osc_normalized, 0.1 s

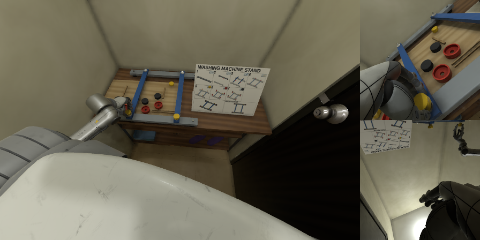R 78 -290 192, 44 -35 82, 51 85 9, 104, tips 9 -10 133, 25 112 135, 7 113 135, -11 113 131. L 408 491 84, -1 2 -100, -98 -21 0, 27, tips 15 -29 134, 26 -71 135, 7 -73 135, -11 -43 67. Base. Camera 112 27 718, 49 20 -85, 38 -93 0

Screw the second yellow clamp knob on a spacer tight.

[0.002, 0.002, 0.000, 0.000, 0.000, 0.000, -1.00, 0.000, 0.000, 0.000, 0.000, 0.000, 0.000, 0.000, 0.000, 0.000, 0.000, 0.000, 0.000, 0.002, 0.002, 0.001, 0.001, 0.002, -0.034, 0.76, -0.003, 0.015, 0.010, 0.003, -0.007, 0.003, -0.001, -0.010, 0.007, 0.000, -0.003, -0.011, 0.000, 0.000, 0.000]
